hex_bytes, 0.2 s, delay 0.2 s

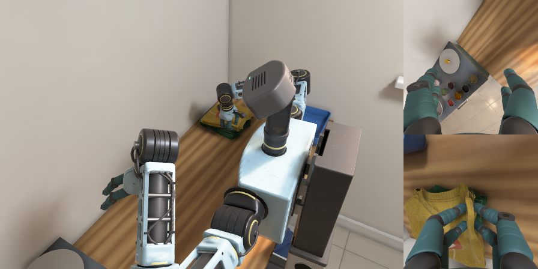R 102 918 1188, 16 96 23, -55 28 -79, 6, tips 18 -12 131, 19 10 130, -19 11 131, -19 -12 130. L -185 586 477, -39 91 16, 92 37 16, 112, tips 19 66 131, 19 -66 131, -19 -66 131, -19 67 131. Base. Camera 987, -3 63 77, 100 4 0

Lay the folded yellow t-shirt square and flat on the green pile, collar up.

8088157F780180B81BFFF800800800800800800800800800800800800800800800800800800000800800800800800800800800800800800800800800800
